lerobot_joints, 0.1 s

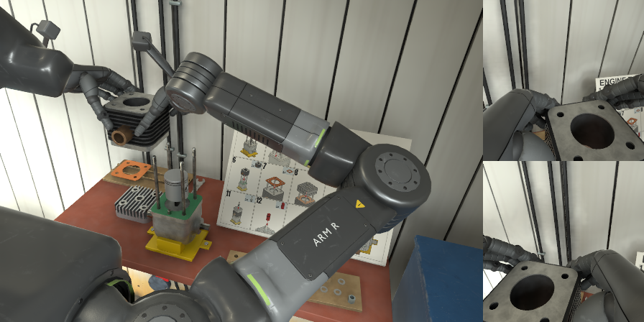R joints 111 36 -74 117 68 -64 100, 486 30 326, 6 67 -74, 99 3 11, 96, tips 12 -14 122, 19 110 122, 3 96 126, -12 94 121, -28 101 104. L joints 126 59 -90 123 83 -50 88, 483 95 326, 9 -67 -73, -99 -2 -11, 96, tips 13 12 122, 19 -107 123, 3 -99 126, -12 -95 121, -28 -96 107. Torso joints 188. Base. Camera -107 -326 633, 82 23 -52, 30 -95 5
{"right_j1.pos": 110.6, "right_j2.pos": 36.5, "right_j3.pos": -73.6, "right_j4.pos": 117.1, "right_j5.pos": 68.1, "right_j6.pos": -63.6, "right_j7.pos": 99.8, "right_grip.pos": 100, "right_thumb_x.pos": 12.4, "right_thumb_y.pos": -14.1, "right_thumb_z.pos": 121.9, "right_index_x.pos": 19.3, "right_index_y.pos": 109.7, "right_index_z.pos": 122.5, "right_middle_x.pos": 3.0, "right_middle_y.pos": 96.3, "right_middle_z.pos": 126.0, "right_ring_x.pos": -12.4, "right_ring_y.pos": 94.1, "right_ring_z.pos": 121.4, "right_little_x.pos": -27.6, "right_little_y.pos": 100.9, "right_little_z.pos": 104.1, "left_j1.pos": 125.6, "left_j2.pos": 59.3, "left_j3.pos": -90.4, "left_j4.pos": 122.6, "left_j5.pos": 82.8, "left_j6.pos": -50.1, "left_j7.pos": 87.9, "left_grip.pos": 100, "left_thumb_x.pos": 12.7, "left_thumb_y.pos": 11.8, "left_thumb_z.pos": 122.5, "left_index_x.pos": 18.8, "left_index_y.pos": -107.3, "left_index_z.pos": 123.0, "left_middle_x.pos": 2.8, "left_middle_y.pos": -98.7, "left_middle_z.pos": 125.7, "left_ring_x.pos": -12.4, "left_ring_y.pos": -95.2, "left_ring_z.pos": 121.4, "left_little_x.pos": -27.7, "left_little_y.pos": -95.8, "left_little_z.pos": 106.6, "t1.pos": 187.6, "forward.pos": 0.0, "left.pos": 0.0, "turn_left.pos": 0.0}

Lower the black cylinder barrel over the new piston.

{"right_j1.pos": 109.9, "right_j2.pos": 44.5, "right_j3.pos": -71.4, "right_j4.pos": 119.1, "right_j5.pos": 73.1, "right_j6.pos": -62.5, "right_j7.pos": 93.3, "right_grip.pos": 91, "right_thumb_x.pos": 19.9, "right_thumb_y.pos": 19.0, "right_thumb_z.pos": 124.8, "right_index_x.pos": 20.3, "right_index_y.pos": 71.7, "right_index_z.pos": 128.5, "right_middle_x.pos": 3.3, "right_middle_y.pos": 75.3, "right_middle_z.pos": 124.0, "right_ring_x.pos": -12.4, "right_ring_y.pos": 94.3, "right_ring_z.pos": 121.4, "right_little_x.pos": -27.5, "right_little_y.pos": 100.8, "right_little_z.pos": 104.2, "left_j1.pos": 127.0, "left_j2.pos": 49.3, "left_j3.pos": -91.2, "left_j4.pos": 121.3, "left_j5.pos": 76.2, "left_j6.pos": -51.6, "left_j7.pos": 99.4, "left_grip.pos": 89, "left_thumb_x.pos": 20.3, "left_thumb_y.pos": -19.2, "left_thumb_z.pos": 124.4, "left_index_x.pos": 19.8, "left_index_y.pos": -75.0, "left_index_z.pos": 128.4, "left_middle_x.pos": 3.3, "left_middle_y.pos": -74.9, "left_middle_z.pos": 123.7, "left_ring_x.pos": -12.4, "left_ring_y.pos": -95.4, "left_ring_z.pos": 121.3, "left_little_x.pos": -27.7, "left_little_y.pos": -95.8, "left_little_z.pos": 106.6, "t1.pos": 187.7, "forward.pos": 0.0, "left.pos": 0.1, "turn_left.pos": 0.0}
